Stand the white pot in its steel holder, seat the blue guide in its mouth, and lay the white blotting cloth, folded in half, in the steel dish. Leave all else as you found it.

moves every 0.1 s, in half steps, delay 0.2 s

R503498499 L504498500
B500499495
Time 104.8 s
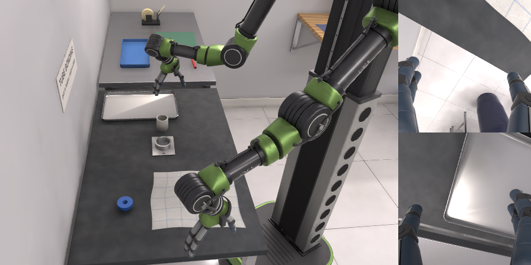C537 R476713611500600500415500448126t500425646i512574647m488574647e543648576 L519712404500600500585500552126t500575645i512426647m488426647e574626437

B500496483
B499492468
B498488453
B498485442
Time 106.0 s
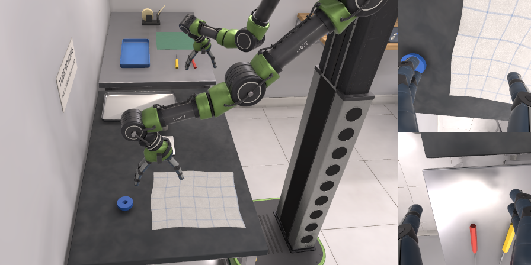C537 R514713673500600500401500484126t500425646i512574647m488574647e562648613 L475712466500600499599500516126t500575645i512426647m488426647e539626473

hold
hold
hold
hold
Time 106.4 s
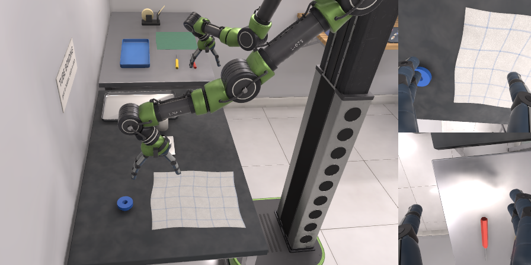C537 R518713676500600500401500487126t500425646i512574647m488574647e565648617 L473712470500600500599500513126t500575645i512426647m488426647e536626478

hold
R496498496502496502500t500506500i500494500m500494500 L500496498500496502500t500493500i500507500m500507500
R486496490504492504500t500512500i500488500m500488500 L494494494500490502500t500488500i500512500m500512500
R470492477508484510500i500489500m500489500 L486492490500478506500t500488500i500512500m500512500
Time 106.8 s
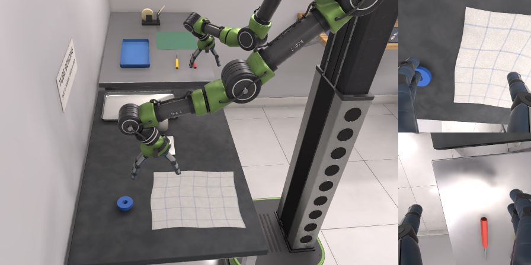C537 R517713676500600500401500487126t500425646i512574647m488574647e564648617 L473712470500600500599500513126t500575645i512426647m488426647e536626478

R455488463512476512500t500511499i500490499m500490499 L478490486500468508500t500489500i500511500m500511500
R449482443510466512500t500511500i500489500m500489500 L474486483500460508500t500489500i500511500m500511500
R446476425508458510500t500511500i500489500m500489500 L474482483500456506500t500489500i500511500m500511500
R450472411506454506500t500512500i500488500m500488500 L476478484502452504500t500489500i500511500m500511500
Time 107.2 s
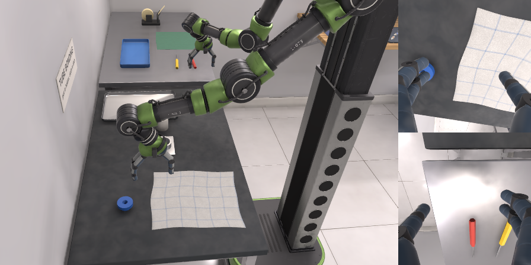C537 R512712672495600504403496477103t500439646i512559647m488559647e566649614 L470711468497600499597503526102t500560646i512441647m488441647e536625477

R454472403504452504500t500511500i500489500m500489500 L482476484502450502500t500489500i500511500m500511500
R458472397502452502500t500511500i500489500m500489500 L484476484504450500500t500500499i500501500m500501500
R458470395502452500500t500506500i500495500m500495500 L486476484502450500500t500493500i500505500m500505500
R460470395500452500500t500502500 L486476484502450500500t500497500
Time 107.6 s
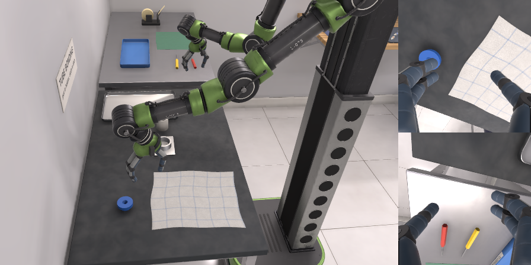C537 R503707658490599506412494452076t500453646i512546647m488546647e569651607 L466708466495600498586505551076t500547646i512454647m488454647e534622474

R460470395500452500500t500505500i500496500m500496500 L486474486502450500500t500495500
R464470395500452498500t500513498i500490499m500490499 L486474486504450500500
R464470395500452498500t500504500i500497500m500497500 L486476486504452500500t500488498i500509499m500509499
R466470395500450496500t500497500i500501500m500501500 L486476486502452500500t500498500i500502500m500502500
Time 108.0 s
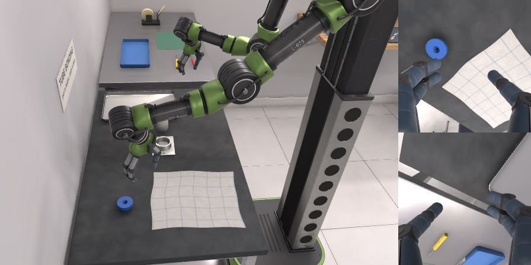C537 R496703641489599504429495430065t500459646i512541647m488541647e572652601 L463704463496600498568504574070t500544646i512457647m488457647e534622471

R468470395500450496500 L488476486502450500500t500493499i500506499m500506499
R470470397500452496500 L486474486502450500500t500505501i500497500m500497500
R470470397500452496500 L488476486502450500500i500498500m500498500
R470472399500452496500 L486476486502450500500
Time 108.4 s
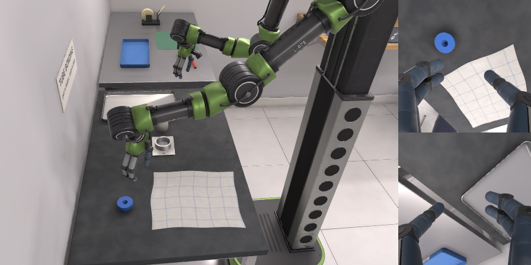C537 R490698623491600502451497413062t500460645i512539647m488539647e572652598 L460701461497600499544503590059t500538645i512462646m488462646e535622468

R470472399500452496500 L486476486502450500500t500502500
R470470401500452496500 L486476486502450500500
R470470401500452496500 L486476488502450500500
R470470401500450496500 L486476488502450500500
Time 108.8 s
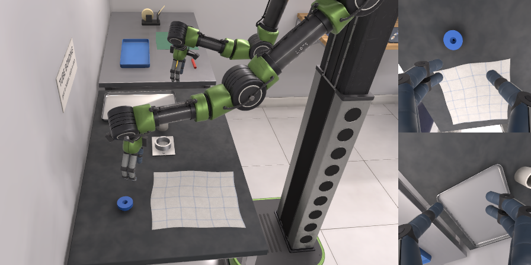C537 R485693606493600500476499403064t500459645i512539647m488539647e570651595 L458697458498600499517501599065t500542646i512460646m488460646e537624467

R470470403500450496500 L486476488502450500500
R470470403500452496500 L486476488502452500500
R470470405500452496500 L486476488502452500500
R470470405500452498500 L486476488500450500500
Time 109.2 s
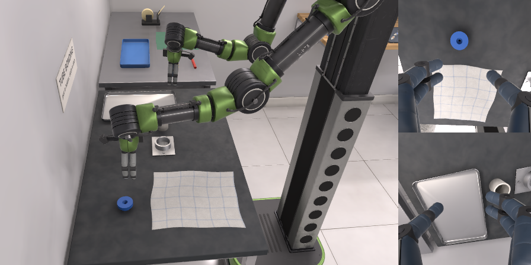C537 R480688590496600500505500400064t500459645i512539647m488539647e566650592 L455693456498600499488500599066t500542646i512460646m488460646e540626466

R470472405500452498500 L486476488500450500500
R472472411500454498500 L486476488500450500500
R474474419500458496500 L484476488502450500500
R481480438500468498500 L486476490502452500500
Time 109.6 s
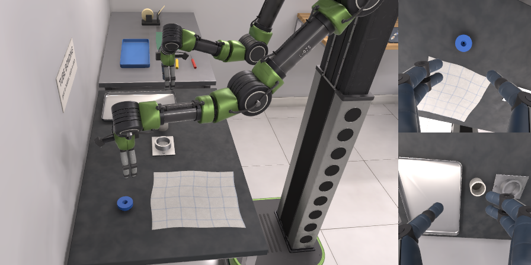C537 R474684574498600500532500405064t500459645i512539647m488539647e561649587 L452690454499600499461500592066t500542646i512460646m488460646e542628466

R487486456500476498500 L488480490500456500500
R494492476 L490484492500466500500
L494488496500476500500
hold
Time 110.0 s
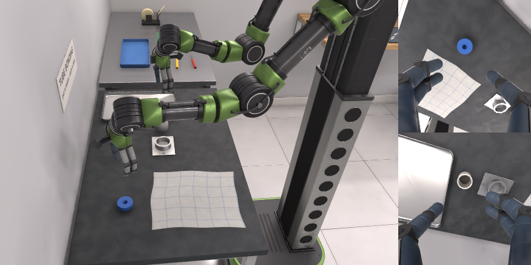C537 R471681564500600500548500413064t500459645i512539647m488539647e557647583 L450686451500600500438500578066t500542646i512460646m488460646e543629466

hold
hold
hold
hold
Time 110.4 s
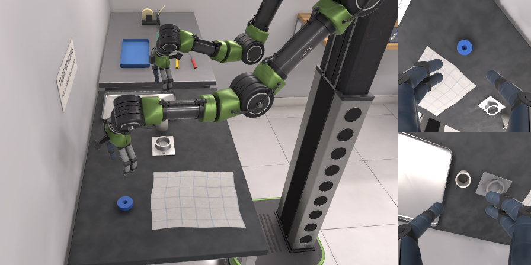C537 R471680563500600500550500413064t500459645i512539647m488539647e556646582 L449685451500600500432500573066t500542646i512460646m488460646e543629466

hold
R504498504 L504496502
hold
R504498504 L506496502
L504496502
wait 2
L502498502
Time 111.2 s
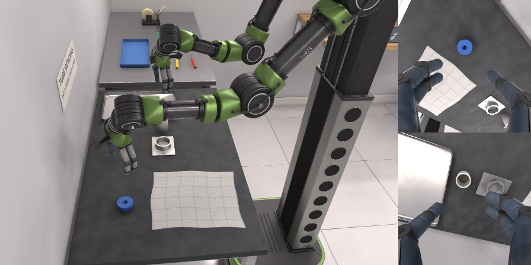C537 R471680563500600500550500413064t500459645i512539647m488539647e556647582 L449685451500600500432500573066t500542646i512460646m488460646e544630466

R502506502e498508500 L502506502e494504500
R502522502e498522500 L502520502e494518500
R502540502e498538500 L502538502e494534500
R502556502e498548500 L502554502e496544500
R502562500e500552500 L502562502e496548500
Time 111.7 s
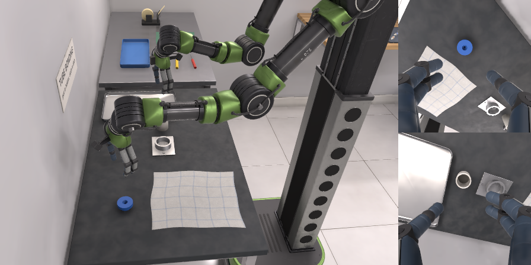C537 R471683563500600500550500413064t500459645i512539647m488539647e556648582 L449687451500600500432500573066t500542646i512460646m488460646e543631466

R502558500e498552500 L502558502e496550500
R502556500e498552500 L504556502e496550500
R502552502e498552500 L504550502e496550500
R502552502e498552500 L504550500e496548500
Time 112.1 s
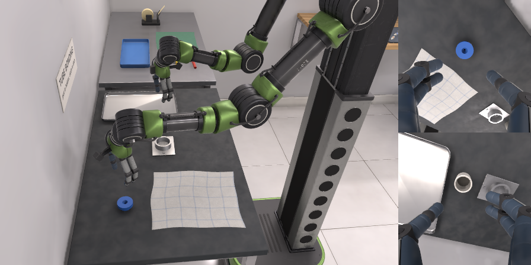C537 R471693563500600500550500413064t500459645i512539647m488539647e557656582 L449697451500600500432500573066t500542646i512460646m488460646e543639466

R502550502e498552500 L502548500e494548498
R502550502e496552500 L502550500e494548500
R502546502e496552498 L502546502e494548500
R502536502e494548498 L502534502e496546500
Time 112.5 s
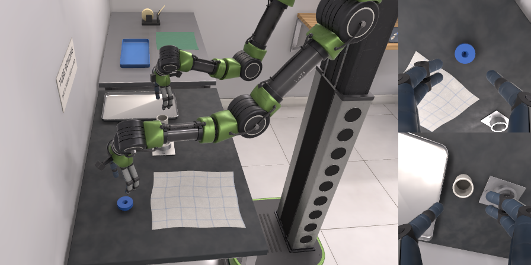C537 R471701563500600500550500413064t500459645i512539647m488539647e557665582 L449706451500600500432500573066t500542646i512460646m488460646e544648466

Re494532498 L502518502e496530500
hold
hold
hold
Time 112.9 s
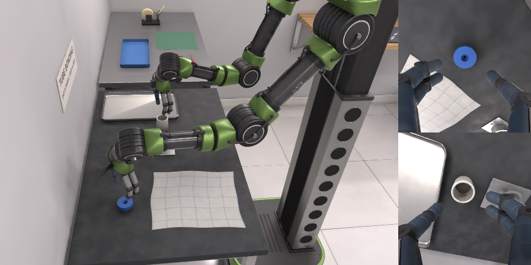C537 R471707563500600500550500413064t500459645i512539647m488539647e556673582 L449712451500600500432500573066t500542646i512460646m488460646e544656466

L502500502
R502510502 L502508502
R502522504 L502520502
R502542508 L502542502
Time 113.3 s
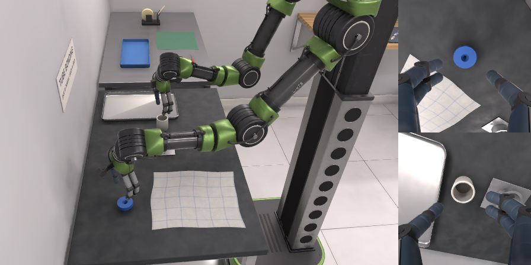C537 R471707563500600500550500413064t500459645i512539647m488539647e556673582 L449712451500600500432500573066t500542646i512460646m488460646e544656466

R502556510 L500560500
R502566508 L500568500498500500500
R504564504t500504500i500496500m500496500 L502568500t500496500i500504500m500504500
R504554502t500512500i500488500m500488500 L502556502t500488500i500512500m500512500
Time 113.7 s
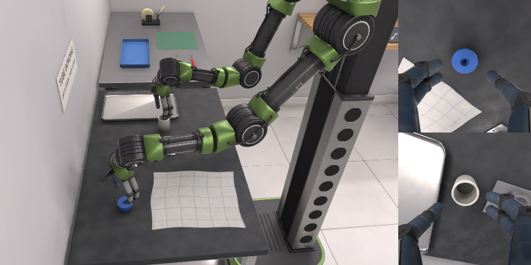C537 R471714564500600500550500413064t500459645i512539647m488539647e557674583 L449719451500600500432500573066t500542646i512460646m488460646e543656466

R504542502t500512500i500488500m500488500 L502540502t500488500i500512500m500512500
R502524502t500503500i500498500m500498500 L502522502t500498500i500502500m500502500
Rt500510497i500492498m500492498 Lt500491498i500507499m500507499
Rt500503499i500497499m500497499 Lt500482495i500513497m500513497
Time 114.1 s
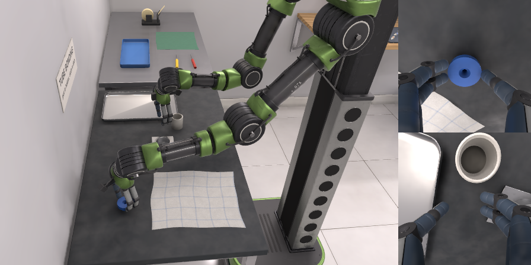C537 R471723565500600500550500413044t500469646i512530647m488530647e559674584 L449728451500600500432500573047t500533646i512469647m488469647e541654466

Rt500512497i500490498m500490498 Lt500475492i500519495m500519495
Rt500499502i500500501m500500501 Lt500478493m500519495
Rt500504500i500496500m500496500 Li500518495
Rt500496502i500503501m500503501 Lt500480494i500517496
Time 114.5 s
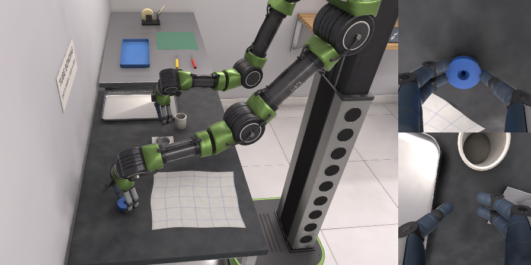C537 R471724565500600500550500413031t500476644i512524645m488524645e559674584 L449729451500600500432500573043t500530644i512470646m488469646e541654466

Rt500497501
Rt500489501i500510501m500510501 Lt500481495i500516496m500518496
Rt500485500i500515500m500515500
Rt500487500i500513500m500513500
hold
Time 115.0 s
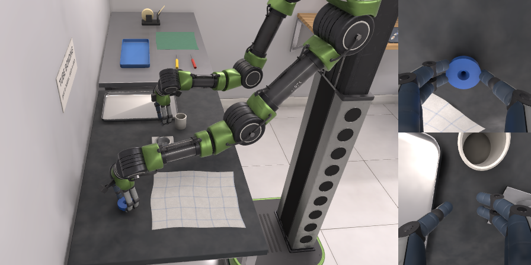C537 R471724565500600500550500413038t500472646i512527646m488527646e559674584 L449729451500600500432500573043t500530644i512471646m488469646e541654466

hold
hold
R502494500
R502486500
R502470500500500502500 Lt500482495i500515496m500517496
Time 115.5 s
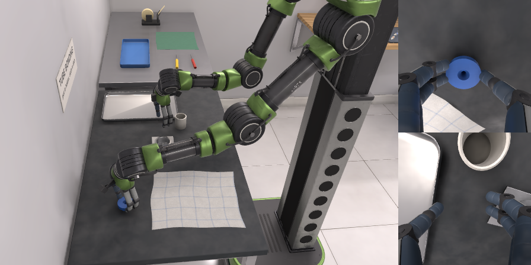C537 R471724565500600500550500413064t500459646i512540646m488540646e559674584 L449729451500600500432500573043t500530644i512471646m488470646e541654466

R502450502
R502432502
R502424502
R502430502
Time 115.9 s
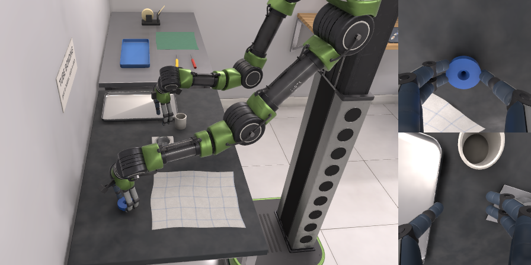C537 R471720565500600500550500413064t500459646i512540646m488540646e559674584 L449729451500600500432500573043t500530644i512471646m488470646e541654466

R502446502
R502464500
hold
hold
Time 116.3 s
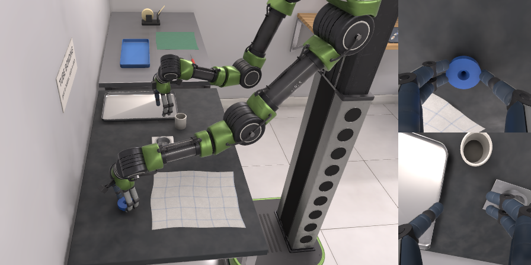C537 R471709565499600500550500413064t500459646i512540646m488540646e557674583 L449729451500600500432500573043t500530644i512471646m488470646e541654466

hold
R502498502
hold
hold
R512500504500496500500
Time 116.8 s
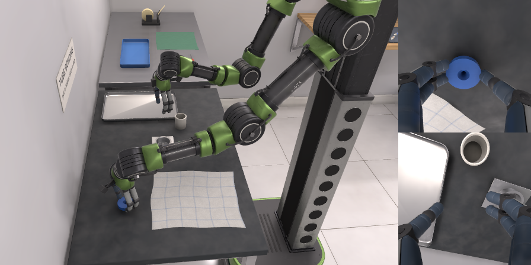C537 R471706565500600500550500413064t500459646i512540646m488540646e557674583 L449729451500600500432500573043t500530644i512471646m488470646e541654466

R524498506500492500500
R548498511500482500500
R568500515500476500500
R584500518500470500500
R586500520500470500500
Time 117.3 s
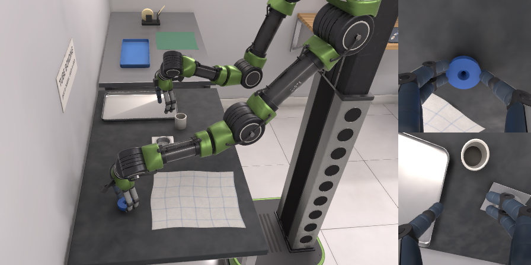C537 R474706565500600500553500415064t500459646i512540646m488540646e560675584 L449729451500600500432500573043t500530644i512471646m488470646e541654466

R572498517500474498500
R552498513500480498500
R528498507
R514500502
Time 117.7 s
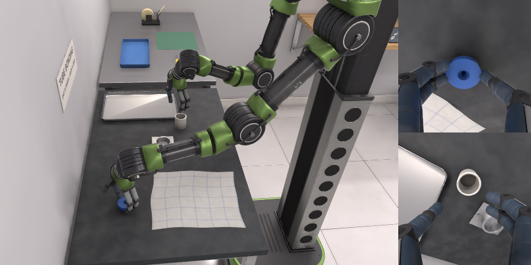C537 R487706568500600500566500425064t500459646i512540646m488540646e573678589 L449729451500600500432500573043t500530644i512471646m488470646e541654466

hold
hold
hold
R502510502
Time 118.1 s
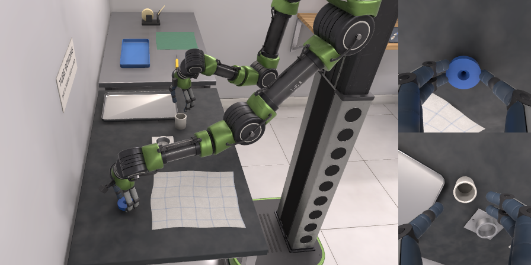C537 R490706569500600500570500429064t500459646i512540646m488540646e577679591 L449729451500600500432500573043t500530644i512471646m488470646e541654466

R502522502
R502544502
R502560502
R502570502
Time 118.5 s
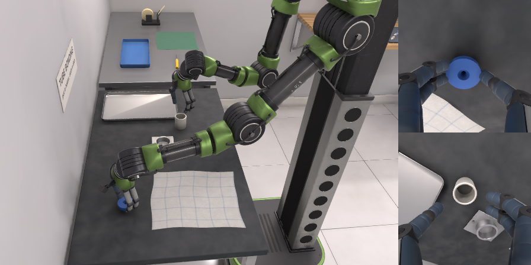C537 R491708569500600500570500429064t500459646i512540646m488540646e577679591 L449729451500600500432500573043t500530644i512471646m488470646e541654466

R502568502t500504500i500496500m500496500
R502556502t500512500i500488500m500488500
R502542502t500512500
R502524502t500503500i500498500m500498500
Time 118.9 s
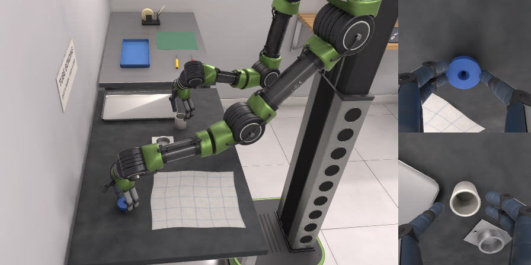C537 R491720569501600500570500429061t500461646i512538646m488538646e580679592 L449729451500600500432500573043t500530644i512471646m488470646e541654466

Rt500510498i500493499m500493499
Rt500518495i500487497m500486497
Rt500524492i500482495m500481495
R502500500t500521492
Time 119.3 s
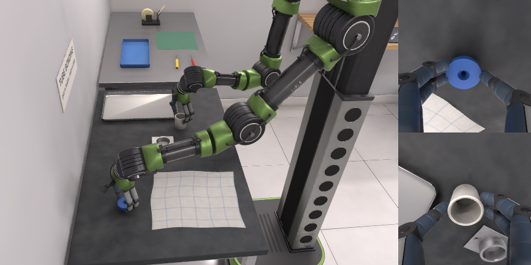C537 R491724569500600500570500429044t500470645i512530646m488531646e581679593 L449729451500600500432500573043t500530644i512471646m488470646e541654466

Rt500522493i500483496m500480495
Rt500520494
hold
R502492500 L502492502
R502480500i500484496m500481495 L502480502
R498458494t500520494 L502464500
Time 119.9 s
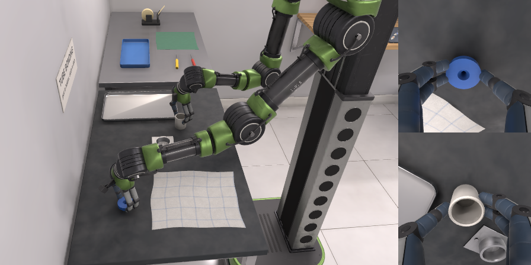C537 R491724569500600500570500429041t500472644i512528646m488531646e581679593 L449729451500600500432500573043t500530644i512471646m488470646e541654466

R492430482t500519494 L502448500
R479424456 L504438500
R464442423500502502500 L502434502
R452468395 L502432500
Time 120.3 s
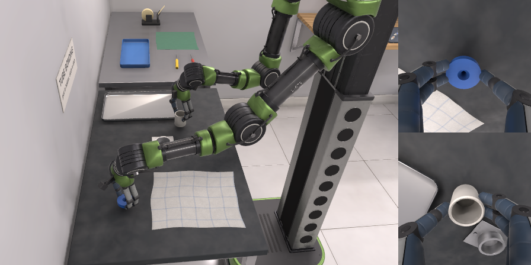C537 R490718568500600500570500429041t500472644i512528646m488531646e579679592 L449725451500600500432500573043t500530644i512471646m488470646e542655466

R444486379500504500500 L502432500
R444494379 L502436500
R446494383 L502446502
R456496401498502500500 L504460502
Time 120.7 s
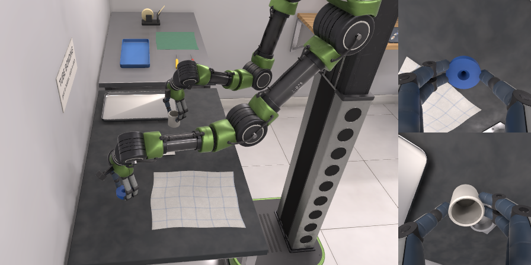C537 R483711553500600500569501428041t500471644i512528646m488530646e567677584 L449714451500600499432500573043t500530644i512471646m488470646e543656466

R467496427 L504476502
R481496456
R492496478
R498498492 L502496504502500500500
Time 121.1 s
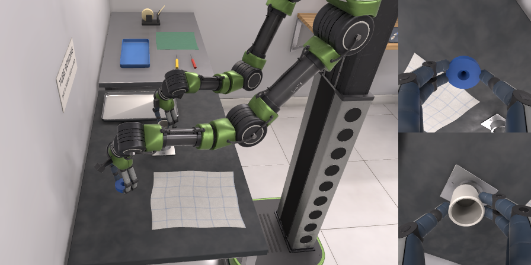C537 R475711536500600500568500427041t500471644i512528646m488530646e556671573 L449707451500600500432500573043t500530644i512471646m488470646e543656466

hold
hold
hold
R504506506498500500500
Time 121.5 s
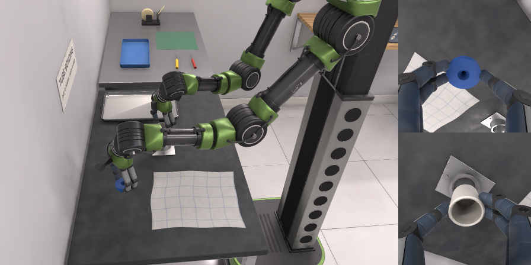C537 R474711532500600500568500427041t500471644i512528646m488530646e554670571 L449706451500600500432500573043t500530644i512471646m488470646e543656466

R506516510496500500500
R508530512494500500500
R508540510
R506546508
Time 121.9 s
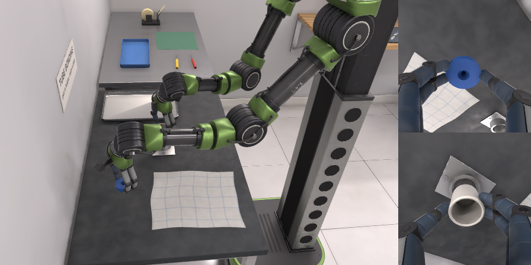C537 R474713533500600499568499427041t500471644i512528646m488530646e555670571 L449706451500600501432500573043t500530644i512471646m488470646e543656466

R504546504
R502536502 Lt500483496i500516496m500518495
R502528502
hold
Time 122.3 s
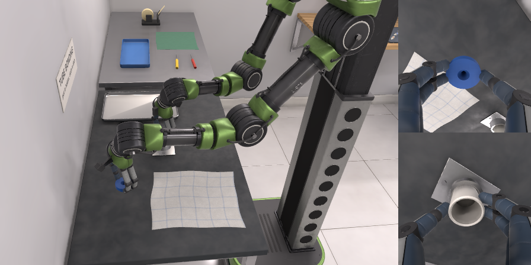C537 R474720534500600497568498427041t500471644i512528646m488530646e556671573 L449706451500600501432500573043t500530644i512471646m488470646e543656466

hold
hold
Rt500514497i500488497m500486497
R502498502t500505499i500496499m500495499 Li500514497m500516496
Rt500499500i500501500m500501500
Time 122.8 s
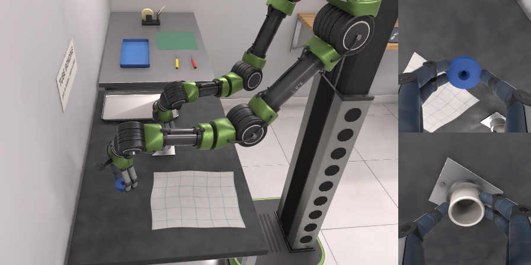C537 R474723534500600497568498427043t500471645i512529646m488531646e556672573 L449706451500600501432500573043t500531645i512471646m488470646e543656466

R502496502t500498500i500502500m500502500
R502492502t500497500i500503500m500503500 Li500514496
R502488502t500496500i500504500m500504500
R502478502t500491500i500509500m500508500
R502468502m500506500
R504442502502500502500 L506498514
